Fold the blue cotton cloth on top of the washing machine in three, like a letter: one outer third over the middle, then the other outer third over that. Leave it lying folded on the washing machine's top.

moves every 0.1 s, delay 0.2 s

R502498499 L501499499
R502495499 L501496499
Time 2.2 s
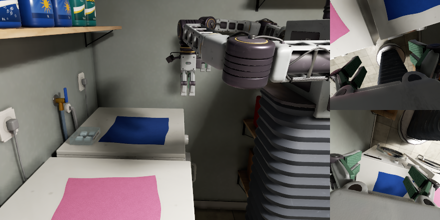C519 R552557586501600499493499400112e645507626 L522562490500600500507500600112e547519393

R501488499e497496501 L501488499e500491502
R501480499e496488501 L501479499e500482502
R502474499e497481501 L501473499e500476502
R502475499e497481501 L502476498e500477501
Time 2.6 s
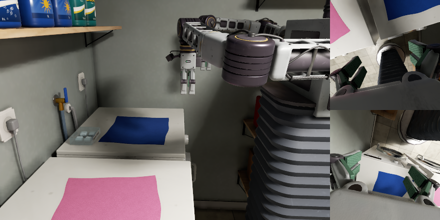C519 R552553586501600499493499400112e645503626 L521557490500600500507500600112e547515393

R502481499e497481501 L502481498e500480501
R501488499e497490501 L501488499e500487501
L501496499
R502500499
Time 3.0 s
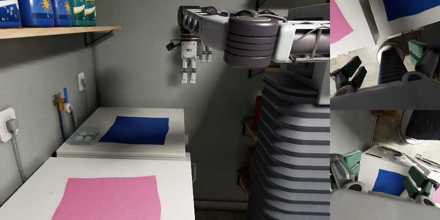C519 R552544586500600499493499400112e645494626 L522549490500600500507500600112e547506393

hold
hold
hold
hold
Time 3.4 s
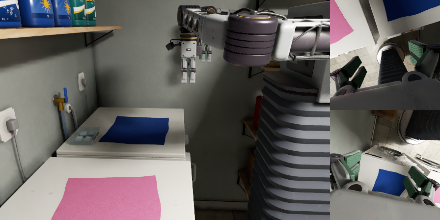C519 R552545586501600499493499400112e645494626 L522550490500600500507500600112e547506393

R501498498
R500499496498501501500
R500499494497501501500
R500498492496502501500
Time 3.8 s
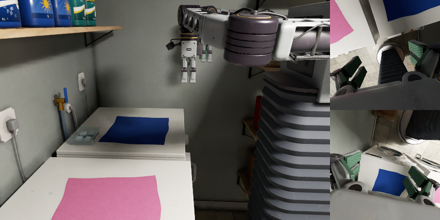C519 R552545585500600498493498400112e645494626 L522550490500600500507500600112e547506393

R499498489494502501500
R498499486493503501500
R497498484492503501500
R496498482490504501500
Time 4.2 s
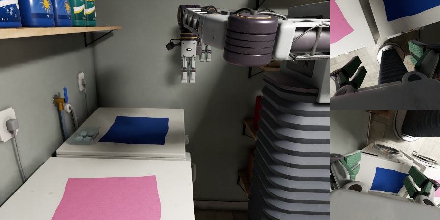C519 R551545580499599489489489401112e645495626 L522550490500600500507500600112e547506393

R495497481489504501500
R495495479488505501500e493512501
R494493477487506501500e493512501
R493492475486506501500e494510501
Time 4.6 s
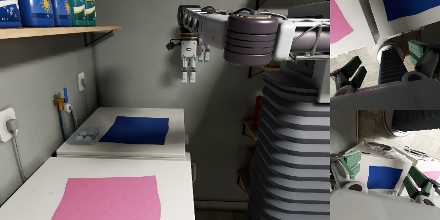C519 R548544573496596473483473405112e643497627 L522550490500600500507500600112e547506393

R493491473484507501500e494510501
R492488472483508500500
R491485471482508500500
R490483471481509499500
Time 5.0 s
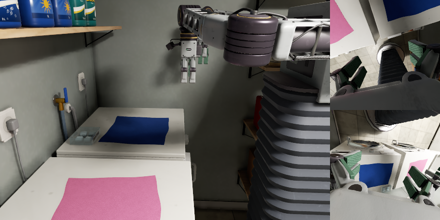C519 R544541563493589455475455414112e642500627 L522550490500600500507500600112e547507393

R489481470480509499500
R487477471479510498500
R486474472479511496500
R486471473478511495500
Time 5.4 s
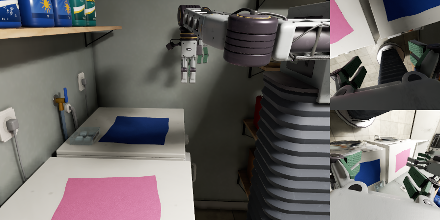C519 R539533551487573433463434435112e640503627 L522550490500600500507500600112e547507393

R485469474477511495500
R483467476476511494500
R482465479475512492500
R481463482474512491500e489507500
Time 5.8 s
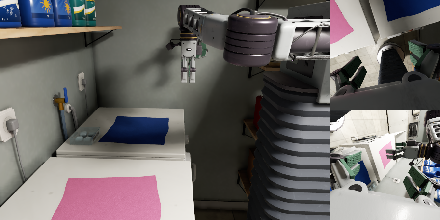C519 R532521541480550416448422466112e636508627 L522550490500600500507500600112e547506393

R479462485474512489500
R477461488474512488500
R476464492474511486500e486506499
R475464495474511486500e487499499
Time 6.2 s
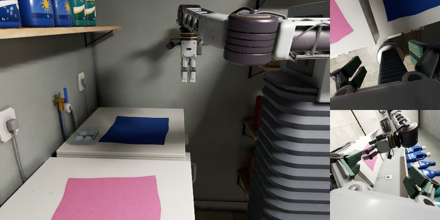C519 R521504534469517406431428509112e632511626 L522550490500600500507500600112e547506393

R471461498472512483500e486498499
R467461501469513480500e482502497
R465465504469512478500e482504497
R467472506472510479500e483504497
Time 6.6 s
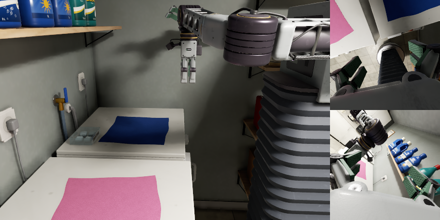C519 R511492534458495409422450538112e628511626 L522550490500600500507500600112e547507393

R469479508475509479500e485503497
R469483509475509478500e483501496
R468487509475509478500e483500496
R468493509476509477500e484502496
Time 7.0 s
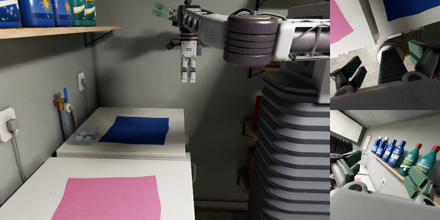C519 R497483537442478421420496560112e622511625 L522549490500600500507500600112e547506393

R469498509477508476500e482499495
R470502508477507476500e483499495
R472505506478507476500e483499495
R475509503480507476500
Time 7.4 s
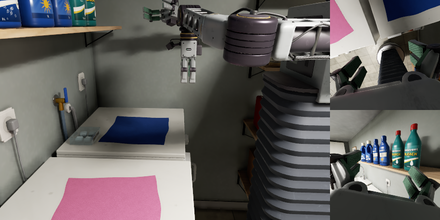C519 R481483542425478438436548560112e616511623 L522549490500600500507500600112e547506393

R479509499483506477500
R483509495486505479500
R487509492488505480500e484493493
R489512490491505481500e483496494
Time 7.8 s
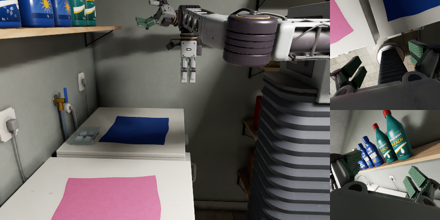C519 R473486542416489448459576550112e610508621 L522550490500600500507500600112e547506393

R491514489493504481500
R493517491495504480500
R495521493495504479500
R496525496496505478500e487487493
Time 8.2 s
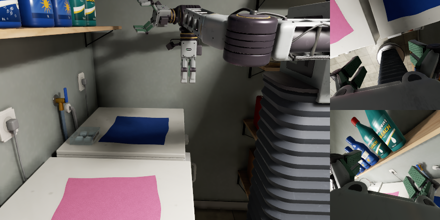C519 R468494538412511454489590542112e604504619 L522550490500600500507500600112e547506393

R498528498496505478500e488485493
R500527500496506478500e489484493
R503527501497506478500e490485493
R506524502498505479500e491484493
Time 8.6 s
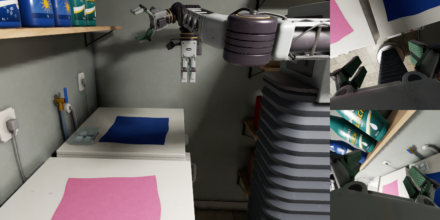C519 R467507538416536459522591535112e601499617 L522550490500600500507500600112e547506393

R509523502498505479500e491487493
R511520501498505480500e491487493
R513519501498505481500e492487493
R513516502499505482500e493486493
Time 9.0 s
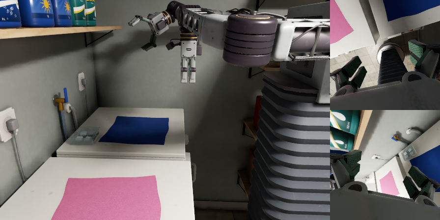C519 R470517540427558464550581530112e598493615 L522549490500600500507500600112e547506393

R514514503499504483500e493487493
R515511504499504484500e495487494
R516510505500504484500e495489494
R516509506500504485500e496491495
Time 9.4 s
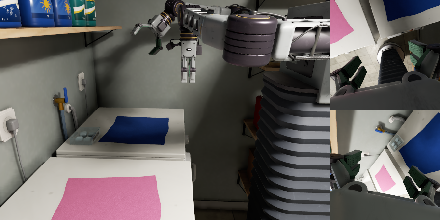C519 R475522541439572466568569525112e597487613 L522549490500600500507500600112e547506393

R515508508500504486500e495492495
R514507510500504487500e496491495
R513506511500503488500e496492495
R512506510500503490500e496495496
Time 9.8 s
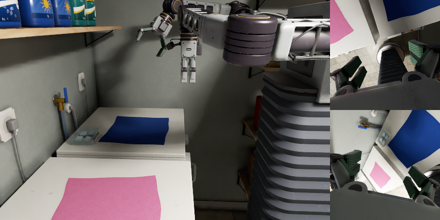C519 R481526545453583469582554520112e597484612 L522549490500600500507500600112e547506393

R511504510501503491500e496495496
R510503509501502492500e497497497
R509502508500502493500e496498497
R508502507500502494500e496498497
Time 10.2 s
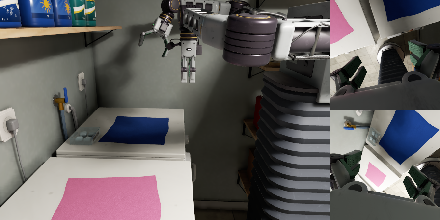C519 R485529551465589471590541516112e598482612 L522550490500600500507500600112e547506393

R507501506500501495500e496498497
R506500504500501496500
R504499502
R503498500500500499500
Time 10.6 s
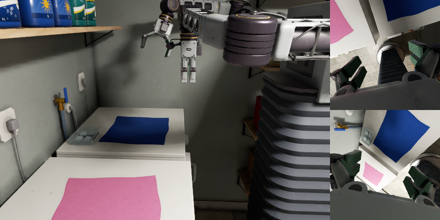C519 R487530553470591472593535514112e598481612 L522550490500600500507500600112e547506393

R502498499
hold
hold
hold
hold
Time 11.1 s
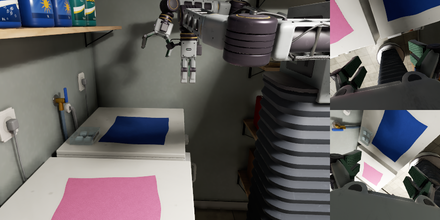C519 R488530554471591472593534514112e598481612 L522550490500600500507500600112e547506393

R503497498
hold
R502497498
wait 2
R501500498501501500492
R497511498502502498500
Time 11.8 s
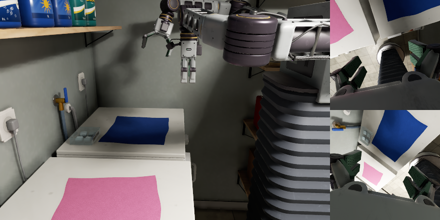C519 R488530553471591472593534514112e598481612 L522550490500600500507500600112e547506393

R492524497503503496500
R488536497503504494500e475502484
R486541496504505493500e473503481
R485543496505505493500e470506478
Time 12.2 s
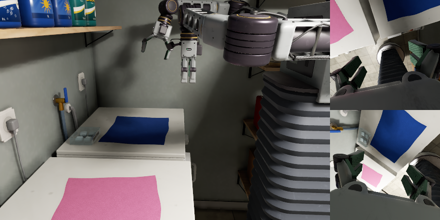C519 R485539553475594476595529512104e593482608 L522549490500600500507500600112e547506393

R485545496505505494500e469510477
R486545496505505494500e470513476
R487546497505505494500e470515474
R487548496505505494500e469519471
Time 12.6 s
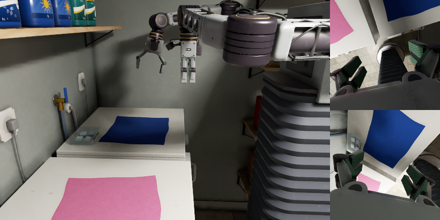C519 R479556552482597483598519507104e581485600 L522550490500600500507500600112e547506393

R486551496505505495500e468522468
R485555496506505495500
R485555497506504494500
R487554497505504494500
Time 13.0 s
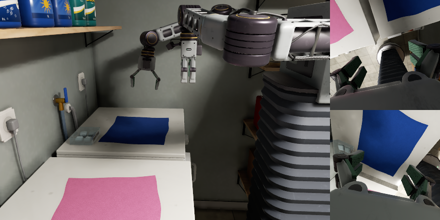C519 R471581551491599492600509500104e569493588 L522549490500600500507500600112e547506393

R488549497505504496500e475538457
R490541498505503497500
R493529498504502498500
R498515498
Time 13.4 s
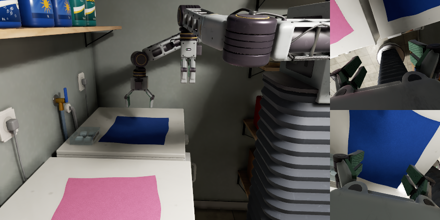C519 R465602550499600499600501495104e559508572 L522550490500600500507500600112e547507393

hold
hold
hold
R501498500
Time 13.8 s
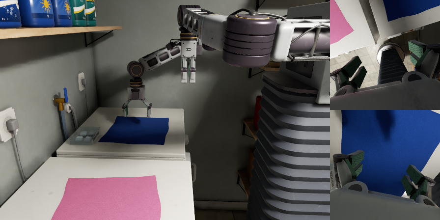C519 R464607549500600501600500495104e558512568 L522549490500600500507500600112e547506393

hold
R501506499
R502521500
R503532500
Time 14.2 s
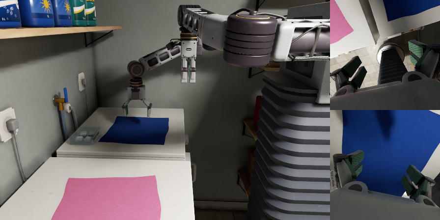C519 R464607549500600501600500494104e558513567 L522550490500600500507500600112e547507393

R503535500
R502528499
R503520499
R503511499
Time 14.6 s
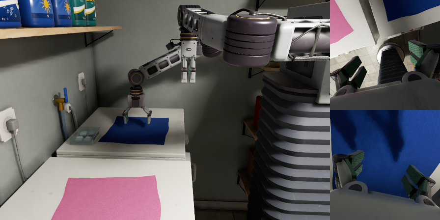C519 R464622550501600500600500495104e557524561 L522550490500600500507500600112e547507393

R503507500
R505505500500497500500
R507505501500491500500
R509505503500485500500e500500502
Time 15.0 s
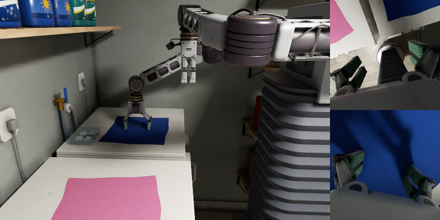C519 R464625549500600500600500495105e558528558 L522549490500600500507500600112e547506393

R511504505500480499500
R514504506500476499500
R517504507500473499500
R520504508500471499500
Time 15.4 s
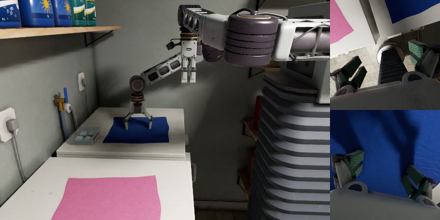C519 R465625551499600500599500517105e558524563 L522549490500600500507500600112e547506393

R521504508500469499500
R521504509501467499500e507496517
R522504510501466499500e506496516
R522503511500466498500e508498516
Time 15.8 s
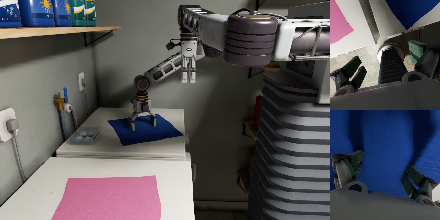C519 R472625554499600500580501560105e561520574 L522549490500600500507500600112e547506393

R522503512500467498500e509499516
R522503511501468499500e508497515
R522503510501470499500
R520503509501472499500
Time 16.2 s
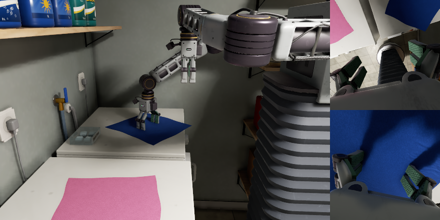C519 R480625559499600500544501590105e565516583 L522550490500600500507500600112e547506393

R518503509501475499500
R517503508501478499500
R515503507501481499500
R512503505501486499500
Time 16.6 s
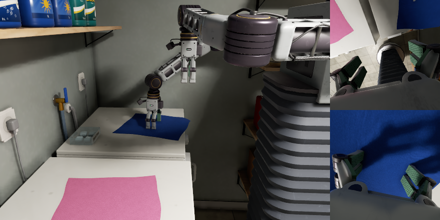C519 R486625562499600500510500600105e570515590 L522549490500600500507500600112e547506393

hold
hold
hold
R505497500501503500507
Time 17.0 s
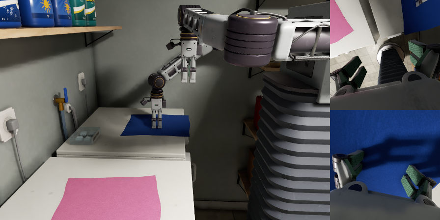C519 R488625563499600500498500600105e571514592 L522549490500600500507500600112e547506393

R506491500500507501500
R506483498500512504500
R508479497501516506500
R513481494501518508500
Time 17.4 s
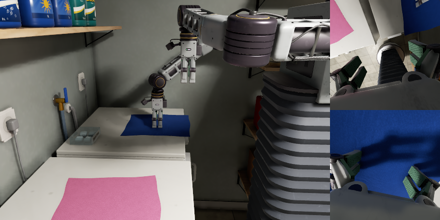C519 R489622564497600500508500600112e573512595 L521550490500600500507500600112e547506393

R517484492501520509500
R519486490500521510500e517497518 Le499501502
R519487491500521510500e520507519 Le499501502
R520489491500522511500e522514519 Le499501502
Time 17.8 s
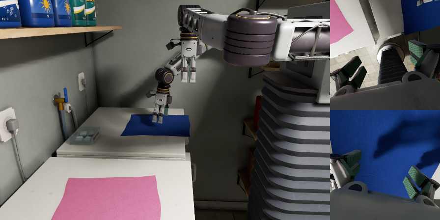C519 R495616562487599503531501595112e580506603 L522549490500600500507500600112e547506393

R520490491499522513500e522517517
R521492490498522514500e523518516
R521493490497522514500e520520512
R521494490496523514500e521523511
